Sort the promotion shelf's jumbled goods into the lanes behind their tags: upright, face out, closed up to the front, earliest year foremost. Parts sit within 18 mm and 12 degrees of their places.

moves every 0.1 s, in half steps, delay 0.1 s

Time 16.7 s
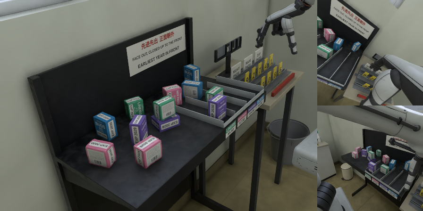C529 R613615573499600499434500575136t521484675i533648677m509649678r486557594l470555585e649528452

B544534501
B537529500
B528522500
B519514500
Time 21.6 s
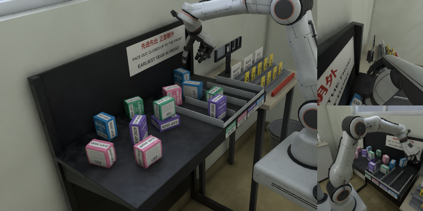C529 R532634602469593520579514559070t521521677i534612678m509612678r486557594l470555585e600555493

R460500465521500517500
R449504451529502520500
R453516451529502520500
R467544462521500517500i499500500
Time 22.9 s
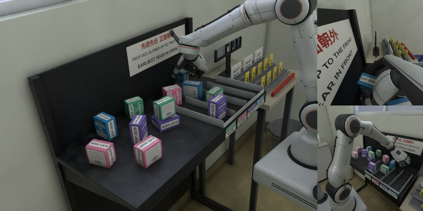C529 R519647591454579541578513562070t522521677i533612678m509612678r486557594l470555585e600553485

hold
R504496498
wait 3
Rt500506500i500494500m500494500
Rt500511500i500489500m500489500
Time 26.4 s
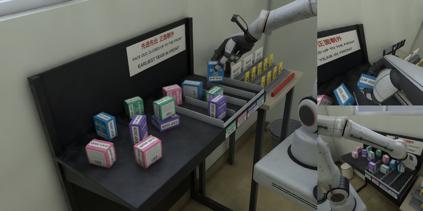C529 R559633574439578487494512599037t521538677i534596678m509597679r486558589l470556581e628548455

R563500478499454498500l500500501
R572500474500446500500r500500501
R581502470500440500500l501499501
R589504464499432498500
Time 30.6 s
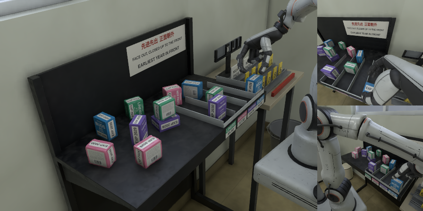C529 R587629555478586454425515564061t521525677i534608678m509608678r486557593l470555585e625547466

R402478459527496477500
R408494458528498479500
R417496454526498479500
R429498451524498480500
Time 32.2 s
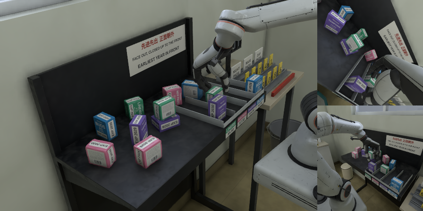C529 R545631511533593518428513568061t521525677i534608678m509608678r486557593l470555585e652551461

hold
R503498501498500501500
hold
R501500502
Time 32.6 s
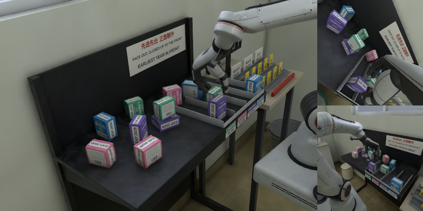C529 R546631511533593517428514568061t521525677i534608678m509608678r486557593l470555585e652551461

R503514503t500497500i500503500m500503500
R510548502t500496500i500504500m500504500
R513570500497502499500
R509564500
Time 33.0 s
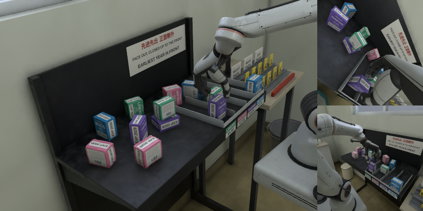C529 R547640511534593516428515568068t521522677i534611678m509611678r486557593l470555585e651551461

R504542500
R503520501
hold
hold
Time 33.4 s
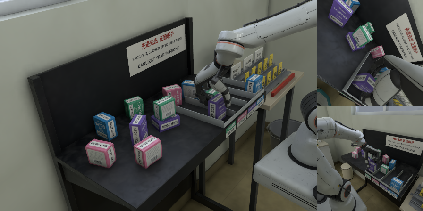C529 R547645511534593516429515568069t521521677i534611678m509612678r486557593l470555585e649551461

hold
hold
hold
R502498504
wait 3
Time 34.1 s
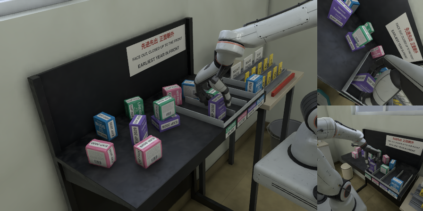C529 R548645511534593515429515568069t521521677i534611678m509612678r486557593l470555585e650551461

Rt500506500i500496500m500496500
Rt500512500i500490500m500490500
Rt500513500i500488500m500488500
Rt500512500i500488500m500488500
Rt500502500i500499500m500499500
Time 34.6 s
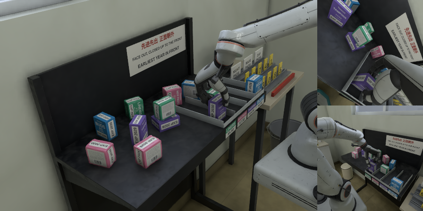C529 R548645511534593516429515568042t521535677i534598678m509599678r486557593l470555585e650551461

Rt500499500i500499500m500499500
Rt500500499i500499500
Rt501505499i500496500m499497500r500500499l501500499
Rt500501500i500499500m500499500r499500500l501500500
Ri500499500m500499500
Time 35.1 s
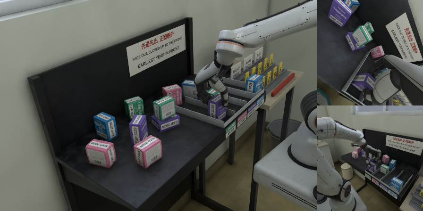C529 R547645511534593516429515568040t521536676i534597678m509598678r486557593l470555584e650551461

Rt500505499i500497499m500497499r500500499l500500499
Rt501509498i499495499m500495499r500500496l500500497
R502486499t501511498i499494499l501501496
R503452501m500496499r500500496l501501496
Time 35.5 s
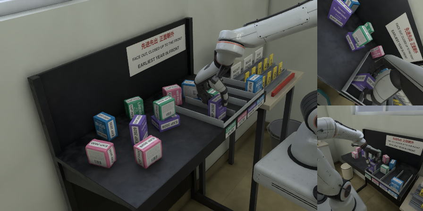C529 R548645511534593515429515568037t521537676i534596678m509596678r486557591l470555582e650551461

R501416506m499496499r500500496l501501496
R500392520t501508499i500495499m499496499r500501496
R498394545500500500500i500494499m500496499r500501496l500501497
R498416578m500496499r500501496l500501497
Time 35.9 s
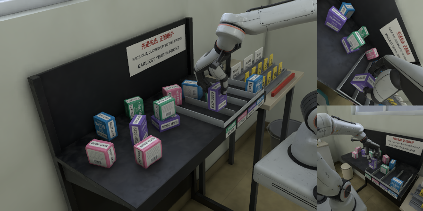C529 R547627514533593516428514568032t522541676i534594678m509594678r486557586l470557578e652552459

R497448605t500506499r500501496l500501497
R495476623t500504499i499496499m500497499l500501497
R495492628t500503499r499502498l500501499
R496500625504500500500t500502500i500497500m500498500r499502501l501500501
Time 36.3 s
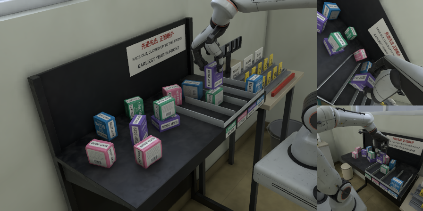C529 R546617536534593514428516568032t522541676i534593678m509594678r486558581l469558574e639549458

R496500627t500501500i500498500m500499500r500500503l501499503
R496504627r500499505l501499504
R497516618r500499505l501499504
R497538594r500499504l501499504
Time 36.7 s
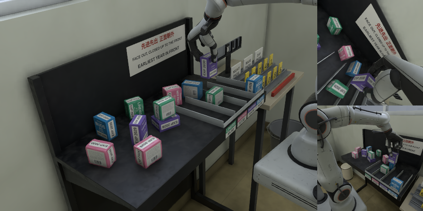C529 R545618563534593514429516568033t521539677i534593678m509594678r486559585l470557577e625547467

R500544562r500499503
R502526528t500501500r500499503l500499502
R502506505l500499502
R501498497r500500502
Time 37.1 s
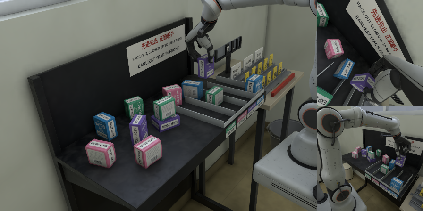C529 R544625575534593515429515568033t521539677i534593678m509594678r486557590l470556581e620547472

R501498497503500501500
Rl501500501
Rr500500501
hold
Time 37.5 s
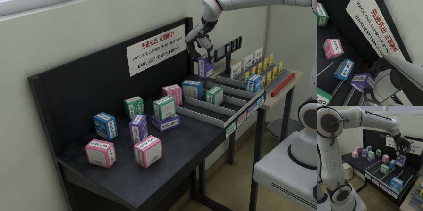C529 R544625574533593516428514569033t521539677i534593678m509594678r486557592l470555583e621547471

R500502500
R498524501503498501500
R496552500505496502500
R497574499505496502500
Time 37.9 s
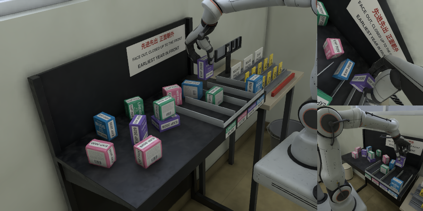C529 R543630575533593518428512568033t521539677i534593678m509594678r486557592l470555583e621547471

R499578498
R499564498
R502544499
R502522499
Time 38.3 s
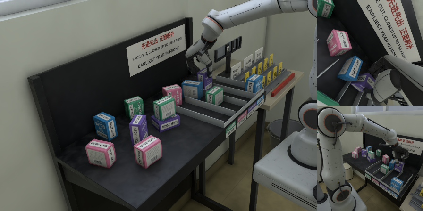C529 R543644575532593520427511567033t521539677i534593678m509594678r486557592l470555583e619548473

hold
hold
hold
hold
hold
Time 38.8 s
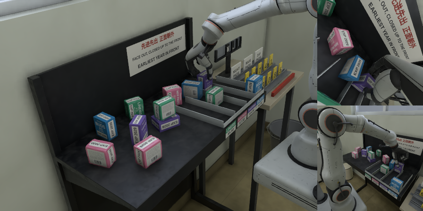C529 R543645575532593520427511567033t521539677i534593678m509594678r486557592l470555583e619548474

R504498498
hold
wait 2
Rt500501500i500499500m500500499
Rt500497500i500504500m500504500r500500501l500500501
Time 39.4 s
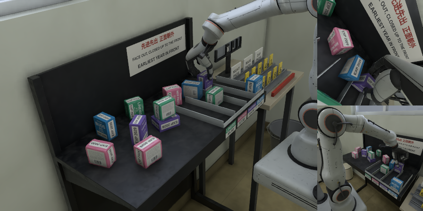C529 R543645575532593520427511567033t521539677i534593678m509594678r486557592l470555583e619548473

Rt500491500i500510500m500509500r500500502
Rt500489500i500512500m500511501l500500501
hold
Rm500503500
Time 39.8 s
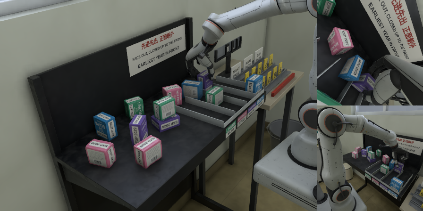C529 R543645575532593520427511567055t521528677i534605678m509605678r486557594l470555584e619548473

hold
hold
R501484497
R504448494501500502500
R497420488497494508500
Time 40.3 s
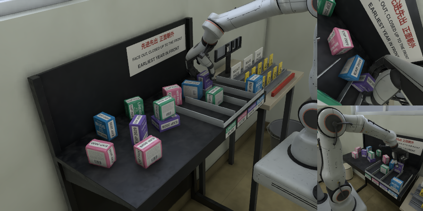C529 R543643574532593520427511567057t521527677i534606678m509605678r486557594l470555584e620548472

R481418478488486517500
R464444468480480524500
R456488465476476529500
R455526468476476529500
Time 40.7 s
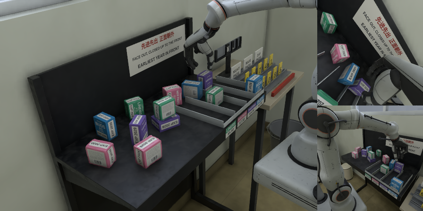C529 R537629568517598514419506558057t521527677i534606678m509605678r486557594l470555584e623547469

R460550474479480525500
R469552481483486521500
R486534489
R497510497495498504500
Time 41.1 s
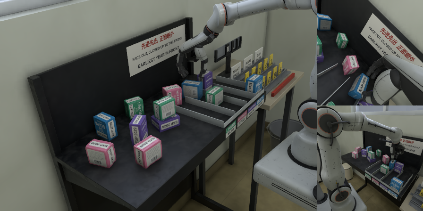C529 R528639563501600501411500546057t521527677i534606678m509605678r486557594l470555584e621548473

R501500497
hold
hold
hold
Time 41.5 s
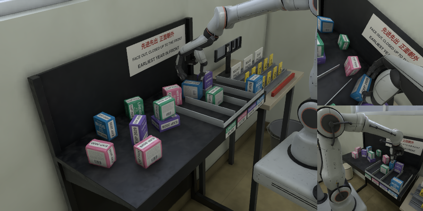C529 R528639562500600500411500545057t521527677i534606678m509605678r486557594l470555584e620548473

R502500499
hold
R502500499
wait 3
Rt500495500i500505500m500506500
Rt500489500i500511500m500511500
Rt500485500i500515500m500515500
Rt500483500i500516500m500516500
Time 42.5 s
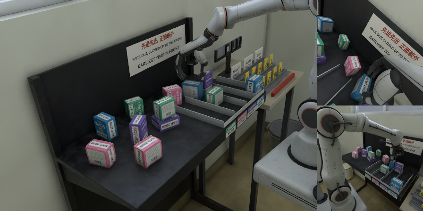C529 R528639562500600500411500545073t521520677i534614679m509614678r486557594l470555584e620548473

Rt500484500i500515500m500516500
hold
hold
R502500499
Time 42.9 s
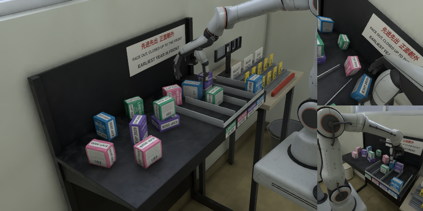C529 R528639562500600500411500545108t521502677i534631679m509632678r486557594l470555584e620548473

R501518497
R500546496
R500554496
R502540499501502502500
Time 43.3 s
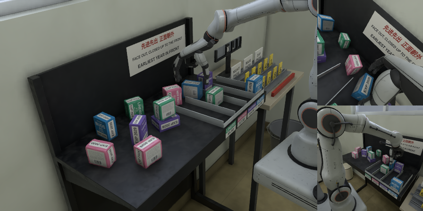C529 R528646562500600500411500545110t521501677i534631679m509632678r486557594l470555584e619548475

R502520499
R502508499
R502500499
hold
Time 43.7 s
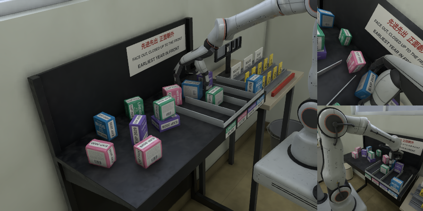C529 R528650562500600500411499546110t521501677i534631679m509632678r486557594l470555584e619548475

hold
hold
hold
R502496499
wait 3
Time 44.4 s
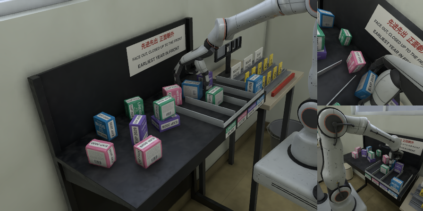C529 R528650562499600500411499546110t521501677i534631679m509632678r486557594l470555584e619548475

Rt500502500i500498500m500496500
Rt500508500i500493500m500491500
Rt500511500i500490500m500488500
Rt500510500i500490500m500488500
Rt500510500i500490500m500495500
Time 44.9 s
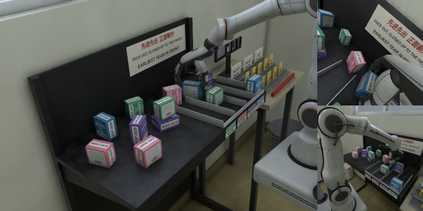C529 R528650562499600500411499546088t521511677i534621679m509619678r486557594l470555584e619548475

Rt500507500i500497500m500495500
Rt500502500i500496500
Rt500503500
hold
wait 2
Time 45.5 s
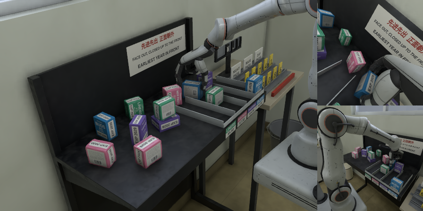C529 R528650562499600500411499546080t521515677i534616679m509616678r486557594l470555584e619548475

Rt501502499i500499499
Rt501506499i499497499m500496499r500500497l500501498
Rt501510500i499495500m500494499r500500496l501501496
R502486499t500511500i500494500m500494499r500500496
R502450499t500511500i500494500m500494499r500500496l501501496
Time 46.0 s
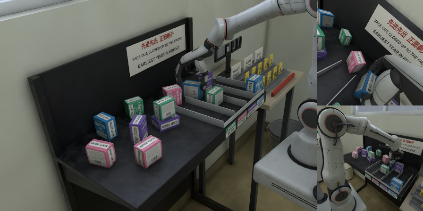C529 R528649562500600500411499546075t522518677i533614678m509614678r486557590l470556581e619548475

R503414492500502500500m500494499r500500496l501501497
R508392465500508500500t500507499r500500496l501501497
R513398437499516498500t500505500i500497500m500496500r499501496l500501497
R519430408499526498500t500503500l500501497
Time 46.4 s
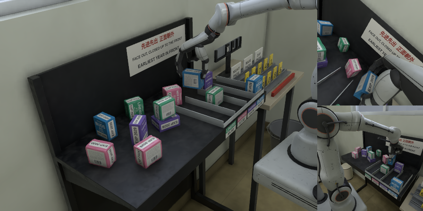C529 R529629555499600501414499552073t521519677i534613678m509613678r486558585l470558577e627547465

R523466386497532499500m500497500r499502499l500500499
R525488381498532501500t500503500i500498500m500498500r500501501l500499502
R523496382497530499500t500503500r500500503l501499503
R519500383497530499500t500502500i500499500r500499504l501499504
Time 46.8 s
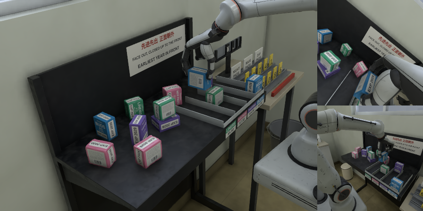C529 R534625531499600501429499570074t521517677i534613678m509613678r486559585l469557577e646551452

R514500390497532497500r500499504l501499503
R503500395497534497500l500499503
R491500403497534497500r500500502
R480502408497534497500r500500502l501500502
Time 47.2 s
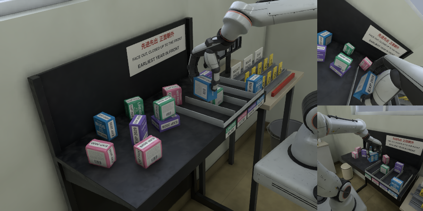C529 R535624509499600501449499586074t521517677i534613678m509613678r486558590l469556581e658554459

R467502408497538497500
R457506405497542497500
R453532407497542497500m500499500r500500501l500500501
R453564412497542497500
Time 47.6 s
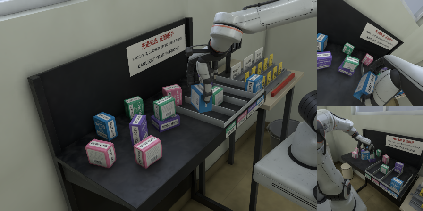C529 R527626489499600501478498598074t521517677i534613678m509613678r486558591l470556582e642549468

R467590438497530497500
R483598468495514498500
R497570488
R504528498
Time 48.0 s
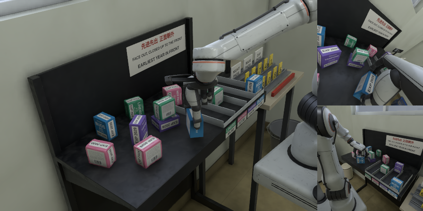C529 R522644480500600500492500600074t521517677i534613678m509613678r486558592l470556583e626547467

R503504501498500501500
R503500501
hold
R501508502500500496500
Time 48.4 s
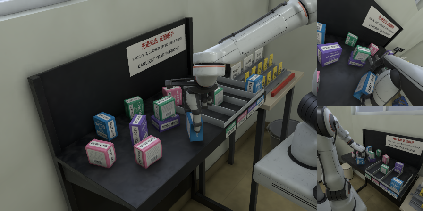C529 R522645480500600500493500600074t521517677i534613678m509613678r486558592l470556583e626547467

R498520505501500488500
R498522505
R500514504
R503506503500500500500
